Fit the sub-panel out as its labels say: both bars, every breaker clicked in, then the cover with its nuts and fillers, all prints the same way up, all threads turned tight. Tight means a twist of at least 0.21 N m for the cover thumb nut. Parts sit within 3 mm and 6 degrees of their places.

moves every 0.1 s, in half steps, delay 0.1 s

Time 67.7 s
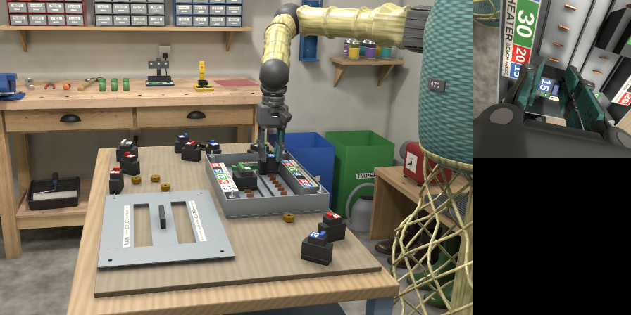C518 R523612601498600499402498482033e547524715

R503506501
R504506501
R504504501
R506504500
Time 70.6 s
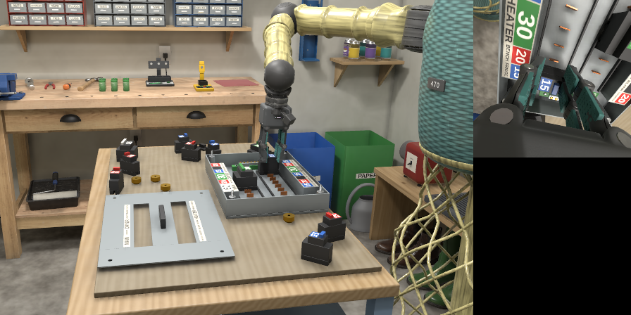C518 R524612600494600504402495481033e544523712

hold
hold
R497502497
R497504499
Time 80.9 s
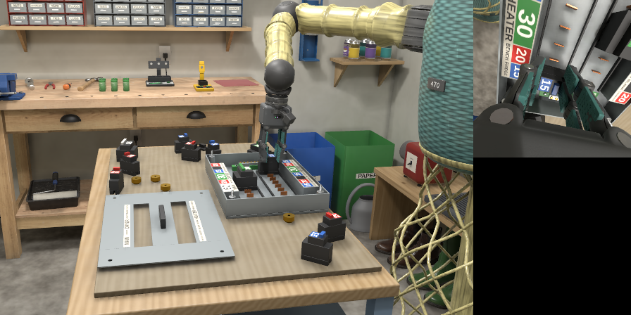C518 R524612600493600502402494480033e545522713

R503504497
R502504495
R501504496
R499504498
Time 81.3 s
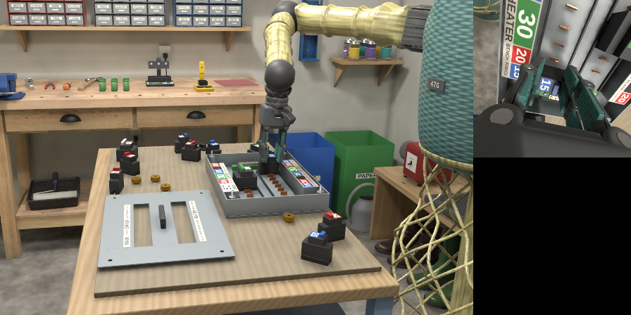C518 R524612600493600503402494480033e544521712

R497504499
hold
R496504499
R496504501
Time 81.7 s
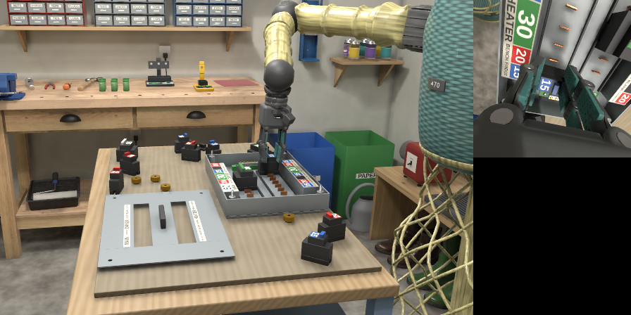C518 R524612600494600502402494480033e544521712

R497504503
R497504503
R498506505
R499504504
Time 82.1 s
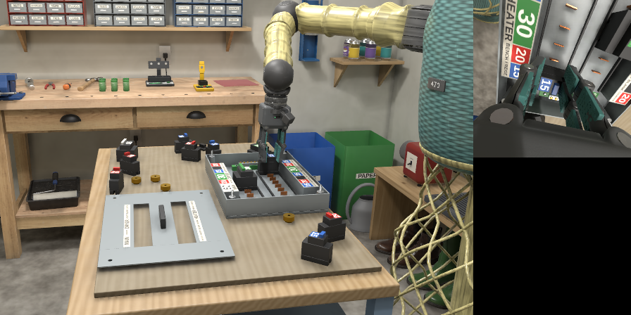C518 R524612600494600501402495480033e545521713

hold
R501506504
R503506503
hold
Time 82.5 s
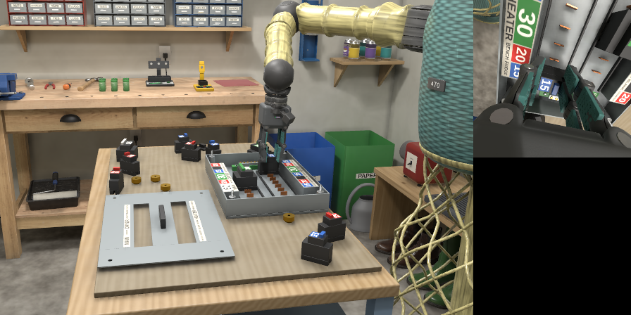C518 R524612601494600501402494480033e546522714

R505506502
R506506500
hold
R506506498
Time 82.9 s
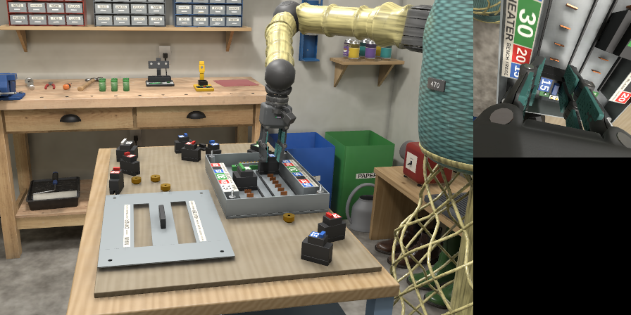C518 R524612600493600501402493480033e546522714

R508506497
R507506496
R506506494
hold
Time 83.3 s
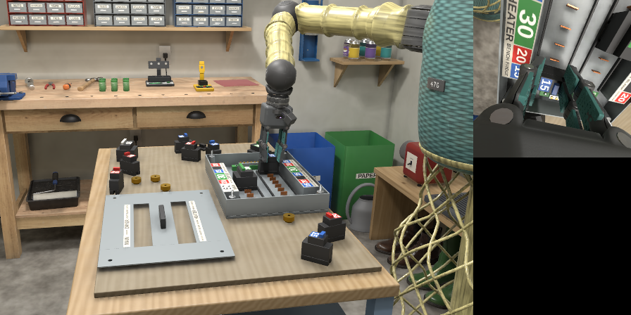C518 R524612600492600502402493480033e545521713

R504504494
R502504495
R501504496497498499500
R499504498497496499500
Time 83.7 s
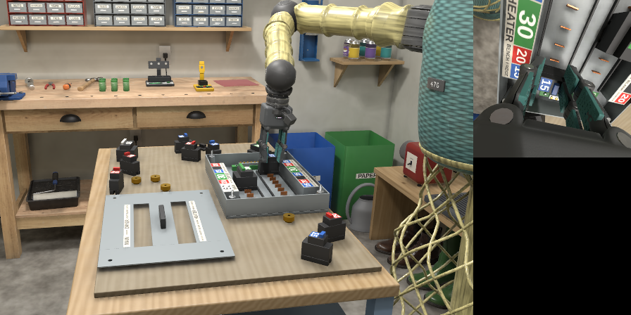C518 R524612600493600503402494480033e544521712

R498504501497496499500
R498504501498496501500
R498504501
R498504501
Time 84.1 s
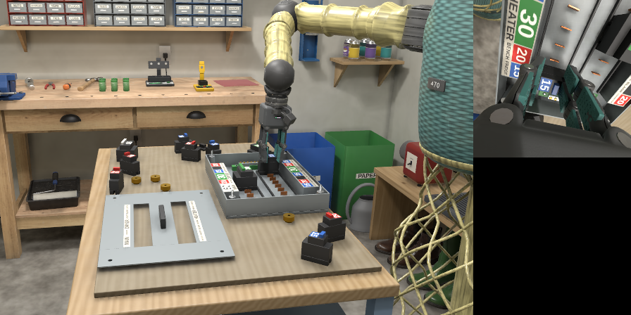C518 R524612600494600502403494477033e544521712

R497504499
R495504498
R493504498
R492504501499500503500
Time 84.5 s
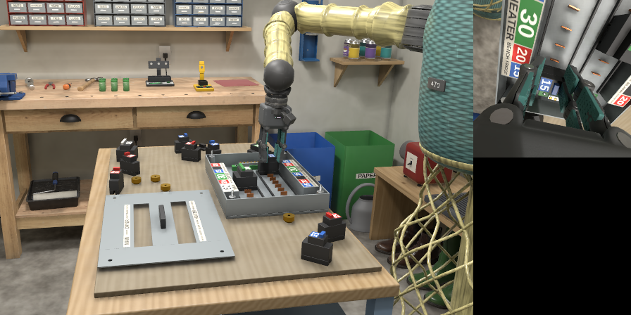C518 R524612600494600503403495477033e544521712

R492504501
R490504501
R488504502
R487504505499500504500
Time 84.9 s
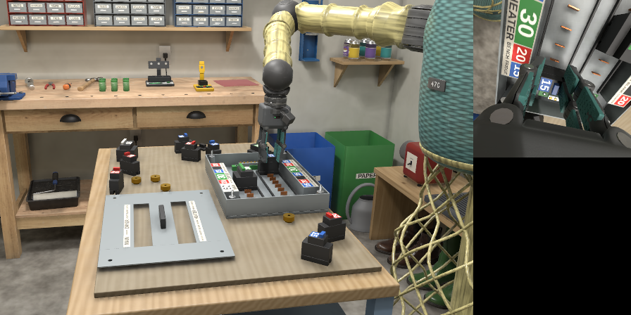C518 R524612600495600502403496477033e544521712

R492504503499500503500
R496504501499502503500
R502502499501504502500
R504500501501504502500
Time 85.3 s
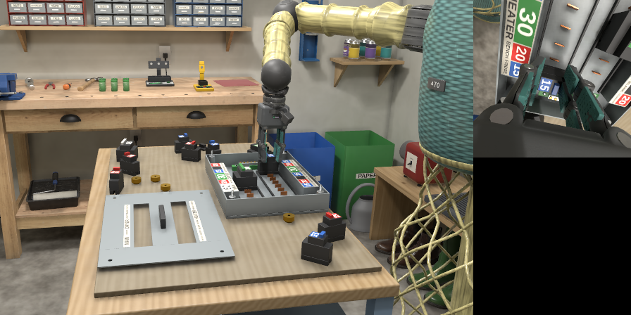C518 R524612600496600501402497479033e545521713

R506498500500504500500
R504500501500504500500
R504502499
R504504499
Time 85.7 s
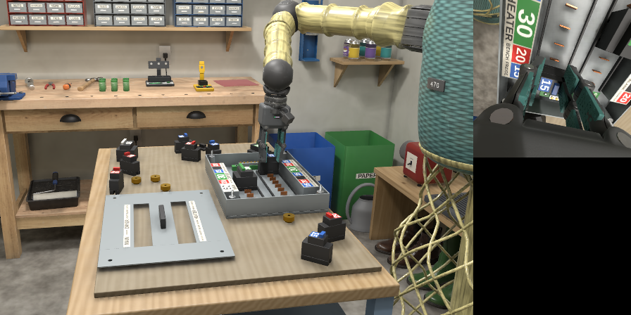C518 R524612600495600501402495481033e545521713

R504506499
R502506499
R503506501
R503504503
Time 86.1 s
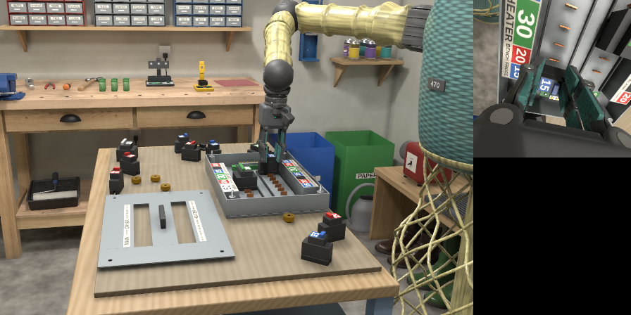C518 R524612600495600502402495482033e545521713

R504504505
hold
R504506505
R504506507
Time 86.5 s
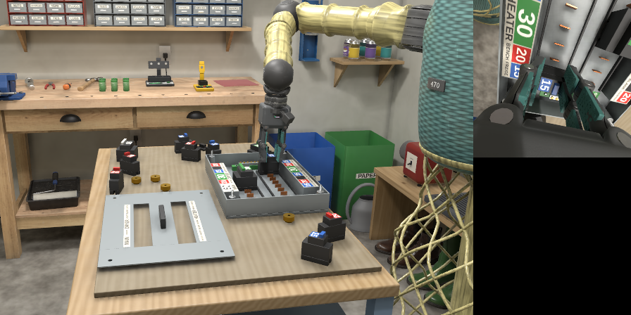C518 R524612601494600500402495481033e546521714

R507506508
hold
R508506506
R505506502501500497500
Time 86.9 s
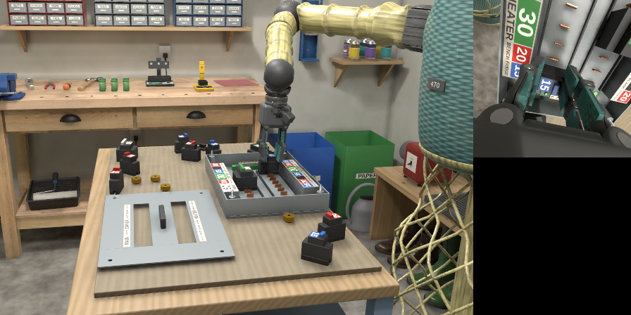C518 R524612601494600500402494481033e547521715

R504504499499500498500
R501502496
R498500494
hold
R497502497500498500500
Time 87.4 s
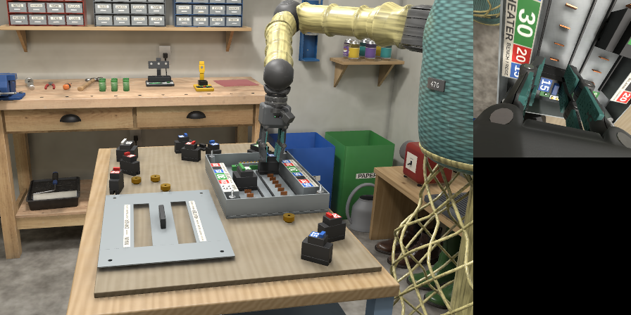C518 R524612601494600500402494482033e546521714

hold
hold
R499504498
R501504497
hold
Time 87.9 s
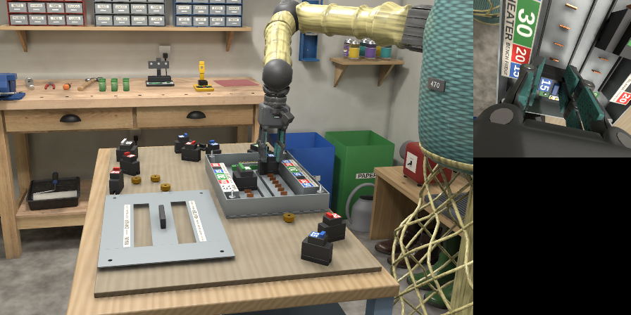C518 R524612601495600500402495481033e546521713

R499504498498502501500
hold
hold
R500506500
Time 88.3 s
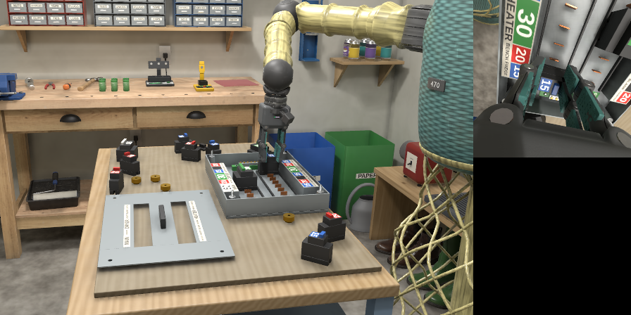C518 R524612600495600501402495482033e545521713

R500504500
R504504499498502501500
R505506496
hold
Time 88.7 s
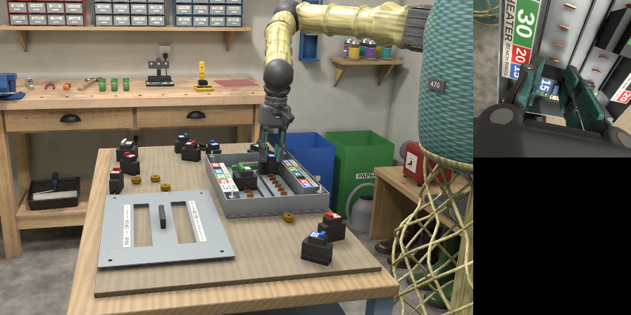C518 R524612601494600500402494482033e546521714

R507504496
R509504495
hold
R508506493
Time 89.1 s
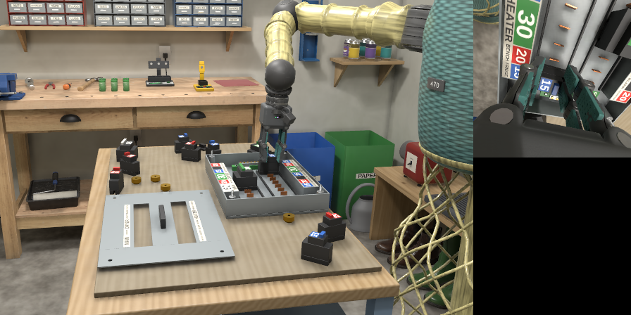C518 R524612600493600501402493482033e545521713

R509506490
R509504490
R506502494494498496500
R503500497494496496500
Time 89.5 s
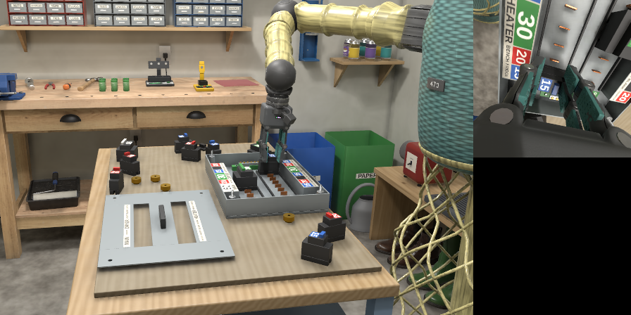C518 R524612600493600502402493482033e544520712

R502498499
R499500503497498499500
R499502503
hold
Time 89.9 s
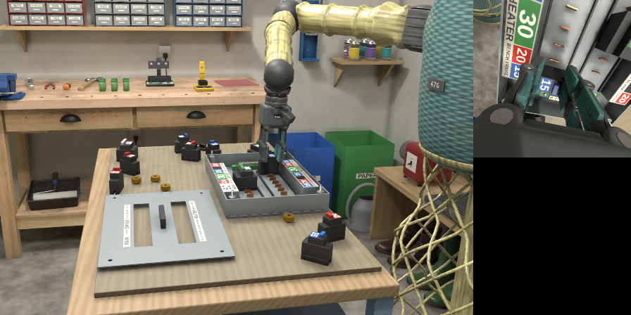C518 R524612600494600500402494480033e546520714

R500504500
hold
R500506500
R500504500500502500500
hold
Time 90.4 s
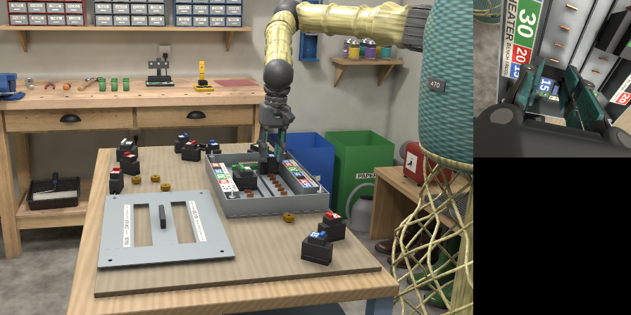C518 R524612601494600500402494480033e546520714

R499504498
R499506496
R499504496
R496504495
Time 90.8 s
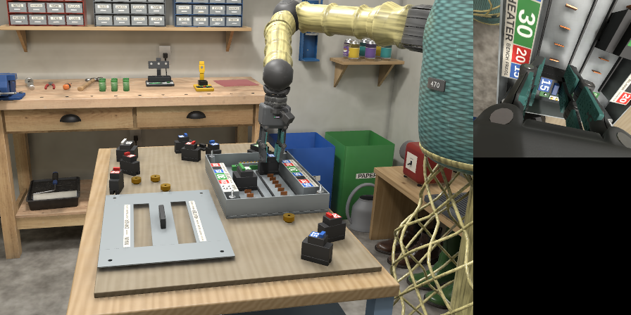C518 R524612600495600501402495481033e545520713

hold
R494504496
R492504496
R492504496
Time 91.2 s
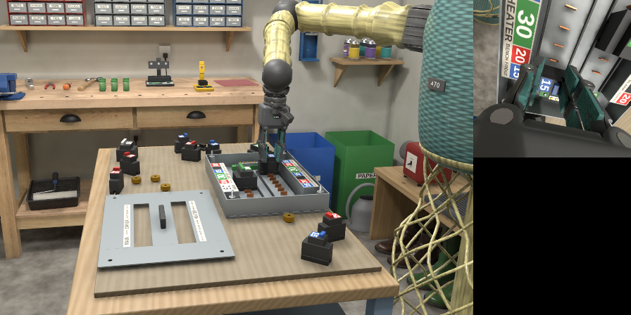C518 R524612600496600501402496481033e545520713

R490504497
R489504498
R487502498
R489502498
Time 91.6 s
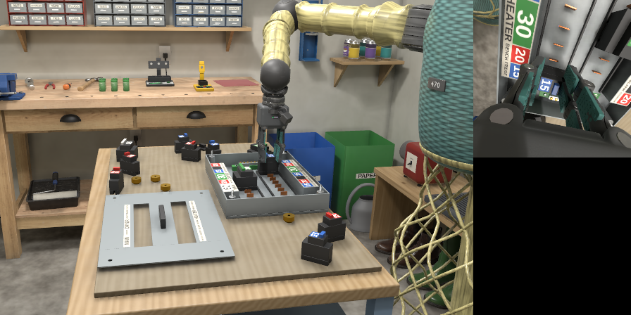C518 R523612600497600501402497481033e544520712

R493500498498502507500
R497496499498506507500
R500498500498506507500
R503500501498504505500
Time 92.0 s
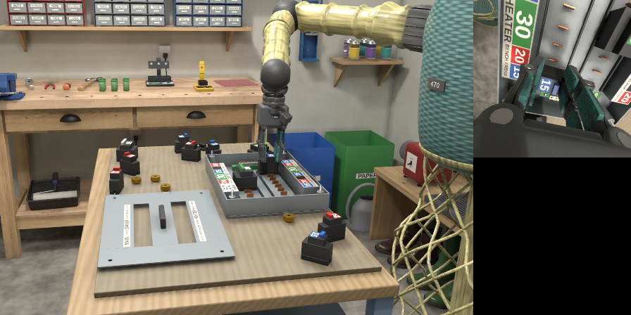C518 R523612600497600501401497483033e545520713

R503504501
R500506500501502502500
hold
R500504500500502500500
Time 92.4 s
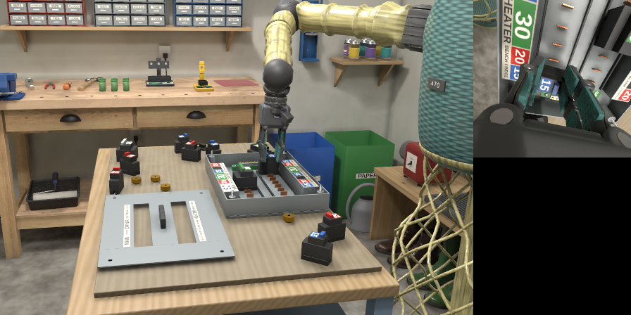C518 R524612600495600500401495486033e546520714

R500504500
hold
hold
R500506500
hold
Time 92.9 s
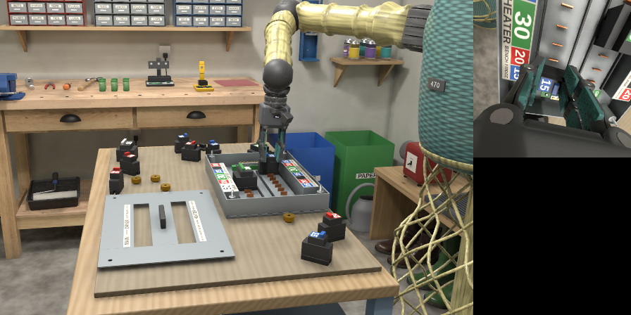C518 R524612600495600500401495487033e546520714

R499504503
R498504505
hold
R499506504
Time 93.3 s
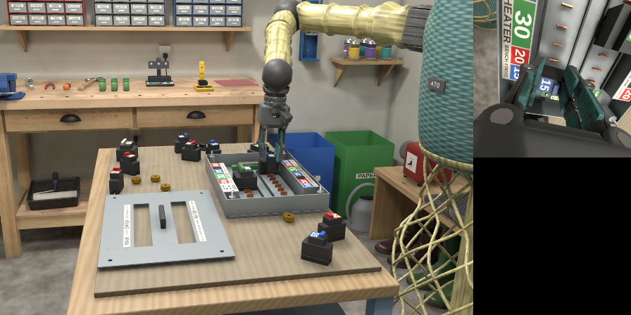C518 R524612601495600499401495486033e546520714

R500506506
R501506508
R503506509
R505506509
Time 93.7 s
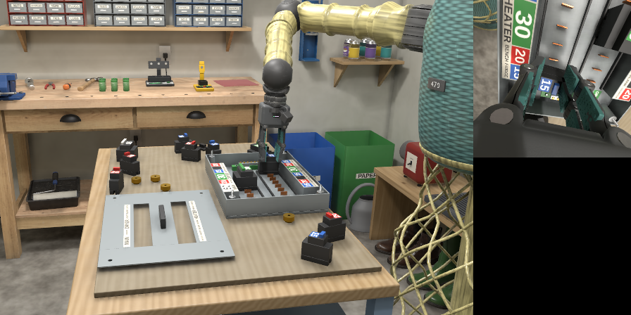C518 R524612601495600498401494486033e547520715

R504506507
R503506503
R502506499504498499500
R501506497
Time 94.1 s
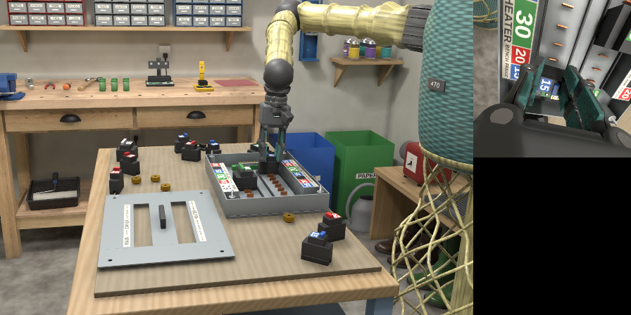C518 R524612601494600498401494486033e547520715

R499506496502496499500
R499506496
R499504498
R500504500
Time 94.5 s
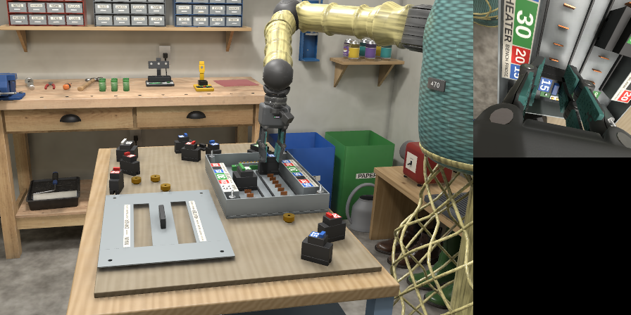C518 R524612600495600500401495484033e546520714

R500504500500502500500
hold
hold
hold
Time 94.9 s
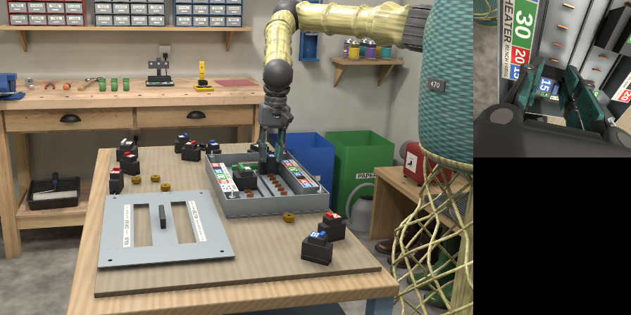C518 R524612600495600500401495484033e546520713

hold
R502506499498502501500
hold
R501504497
R501504496
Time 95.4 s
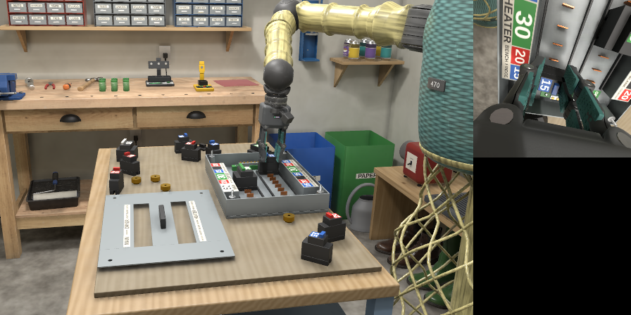C518 R524612600494600500401494485033e546520714

R501504496500502500500
R501506496500504500500
R501504496498500501500
R501504496497496499500
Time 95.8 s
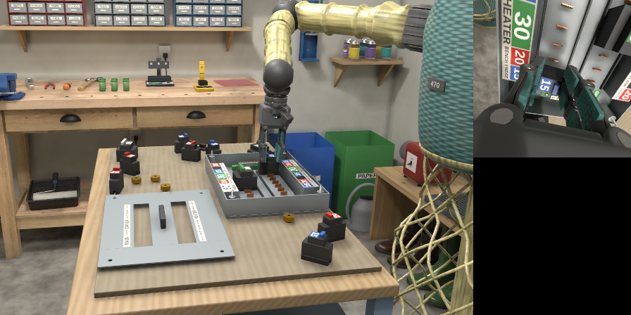C518 R524612600494600501401495487033e545520713

R501504496497494499500
hold
hold
R499498498500500500500
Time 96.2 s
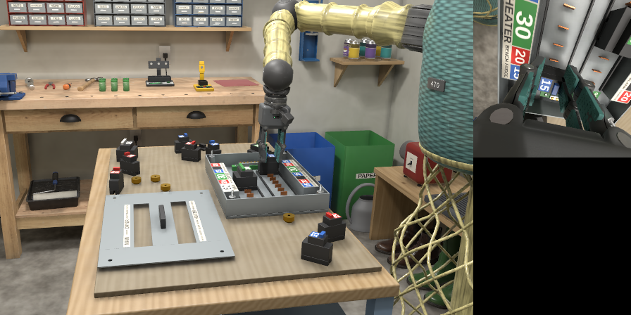C518 R524612600495600501401495484033e544519712

hold
R501500497
hold
hold
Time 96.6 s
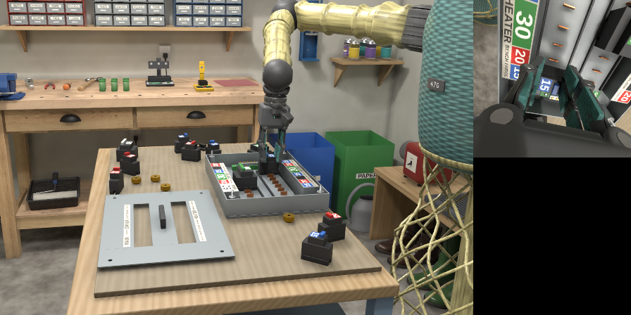C518 R524612600495600502401495484033e544519712

R501498497500500500500
hold
hold
hold
R500500500500500500510
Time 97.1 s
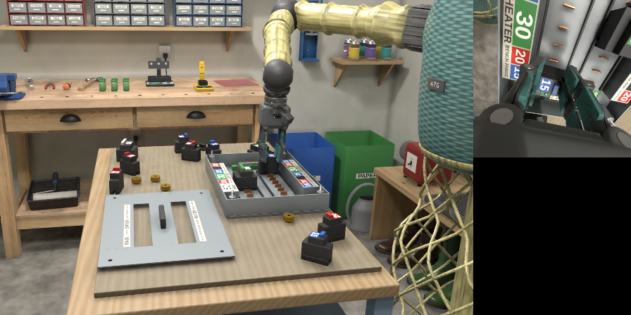C518 R524612600495600502401495484033e544519712

hold
hold
hold
hold
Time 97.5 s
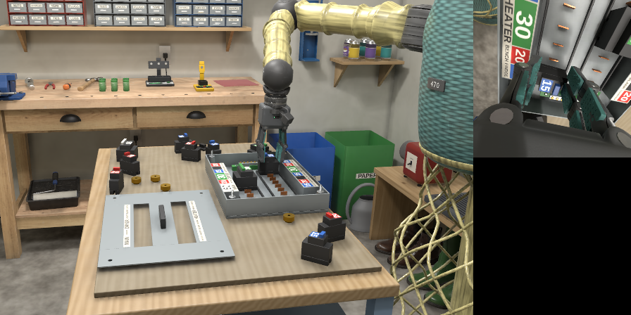C518 R524612600495600502401495484043e544519712

R501504497497500497500
R501510496494500496500
R499510496496498495500
R497506499498498494500
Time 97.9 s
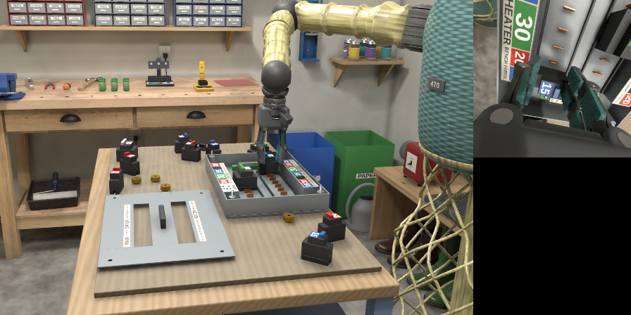C518 R524613600497600500401497484043e545520712

hold
hold
hold
R500500500500500500483
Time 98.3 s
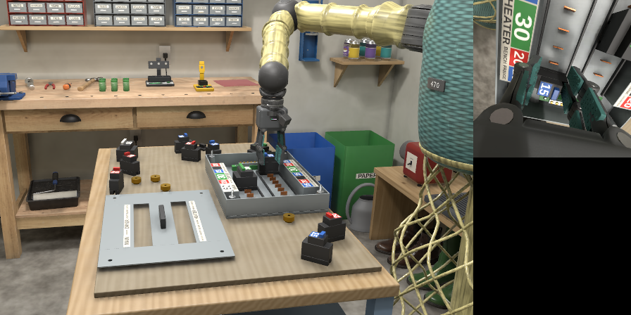C518 R523614600499600499401499483043e544520712

hold
hold
hold
hold
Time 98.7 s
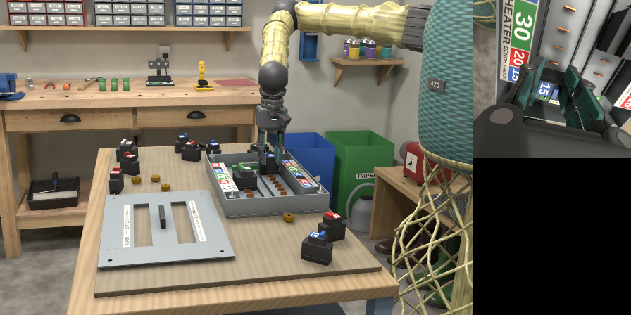C518 R523614600499600499401499483033e545520712

hold
R501502497498500501490
hold
R502504499
R500504500500500500500
hold
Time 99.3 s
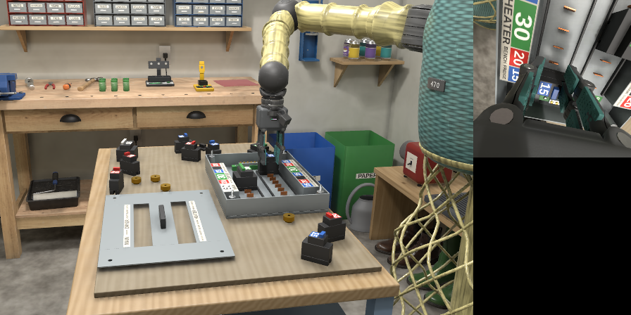C518 R523614600499600499401499483033e545520713

hold
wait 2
R501508497
R501512497
R500516500
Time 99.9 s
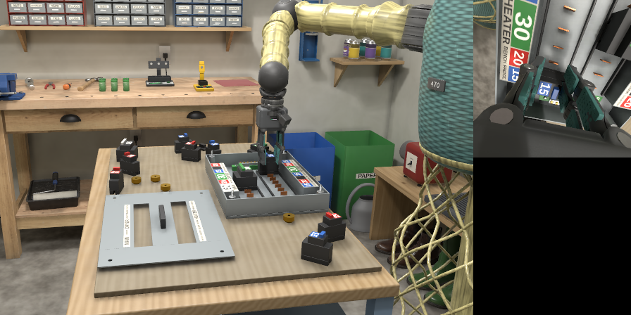C518 R523614600499600499401499483033e544520712

R500522500
R500526500
R502528499
hold
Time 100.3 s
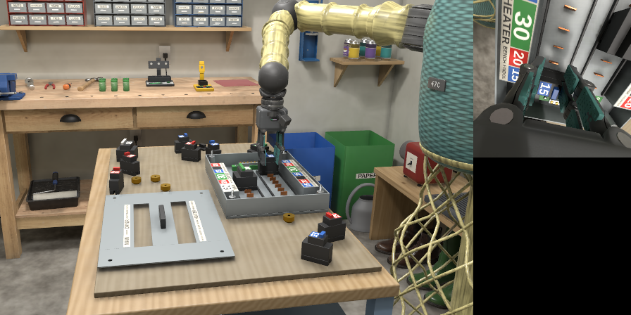C518 R523614600499600500401499483033e544519712

hold
R502516499
R502506499
R502502499
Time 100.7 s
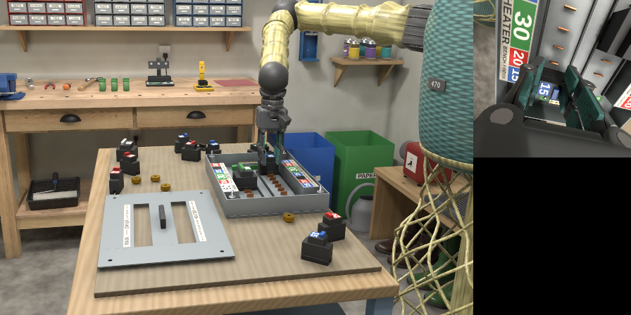C518 R523614600499600500401499483033e544519712

hold
R501500497
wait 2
R501500497498500501515
hold
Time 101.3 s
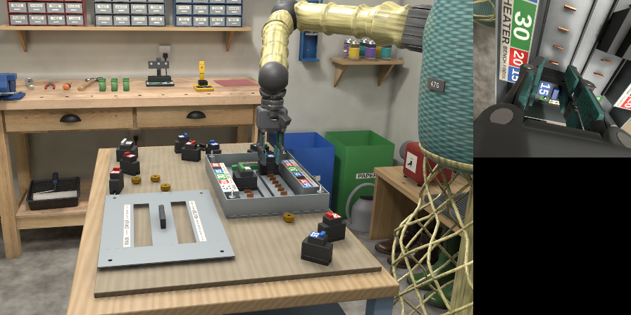C518 R523614600499600500401499483033e544519712

hold
hold
R500496500
R500490500
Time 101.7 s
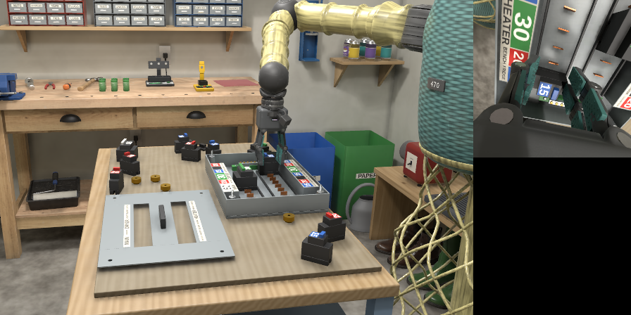C518 R523615600499600499401499483048e544519712

R500476500
R499460503500502500500e513492513
R489456512500510500500e521496518
R477464525500520500500
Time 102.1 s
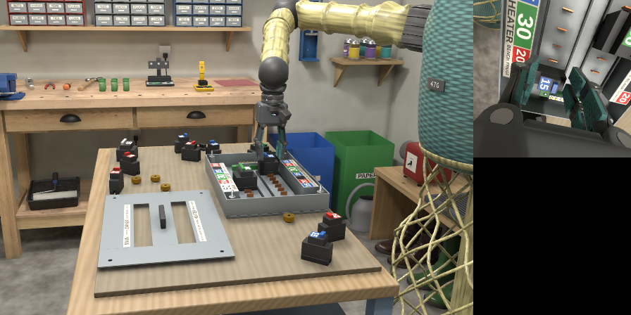C518 R523610600499600499401499484048e546518714

R459478541500534500500
R442490560500550500500
R432498574500562500500
R424500585500570500500
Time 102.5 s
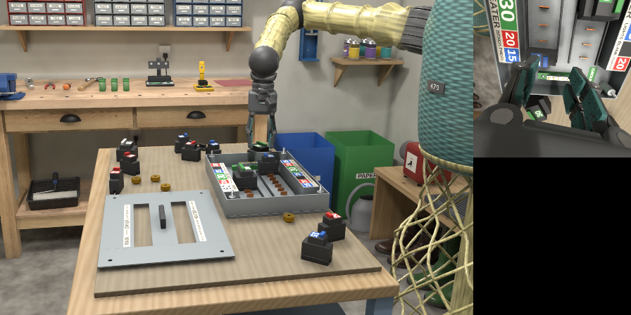C518 R515604609499600499400499508048e553518720

R420500589502572499500
R419500589502572499500
R420500582501568502500
R430500575501562502500
